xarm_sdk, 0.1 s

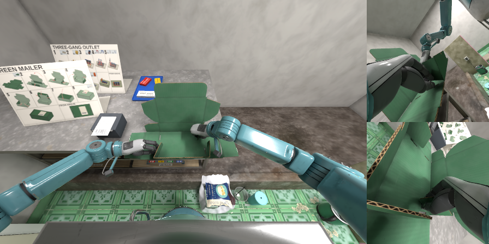R 472 -79 869, 29 -14 -95, 46 89 1, 0, tips 14 39 124, 20 51 125, 4 52 125. L 387 131 876, 17 -66 -73, -17 71 -68, 2, tips 15 -38 124, 21 -54 125, 4 -55 125. Base. Head 0 50. Camera 131 0 1393, 64 0 -77, 0 -100 0
right.set_servo_cartesian([472.1, -79.2, 868.9, 179.4, 18.8, 152.2])
right.set_gripper_position(0)
right.move_thumb(14.2, 39.5, 124.0)
right.move_index(19.9, 50.6, 124.9)
right.move_middle(4.3, 51.6, 124.6)
left.set_servo_cartesian([387.4, 130.6, 875.7, -136.9, 0.1, -166.1])
left.set_gripper_position(20)
left.move_thumb(14.9, -37.7, 124.2)
left.move_index(20.8, -54.5, 124.8)
left.move_middle(4.0, -55.5, 125.1)
base.move(0.0, 0.0, 0.0)
head.move(0.0, 50.4)

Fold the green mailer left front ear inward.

right.set_servo_cartesian([470.8, -81.5, 856.9, 180.4, 18.1, 152.4])
right.move_thumb(19.2, 70.6, 108.9)
right.move_index(19.4, 31.5, 115.1)
right.move_middle(4.9, 41.4, 119.6)
left.set_servo_cartesian([372.8, 104.4, 874.7, -137.0, 0.1, -166.0])
left.set_gripper_position(29)
left.move_thumb(14.6, -37.3, 124.8)
left.move_index(20.9, -55.6, 125.5)
left.move_middle(4.0, -55.4, 125.7)
base.move(-0.1, -0.2, 0.0)
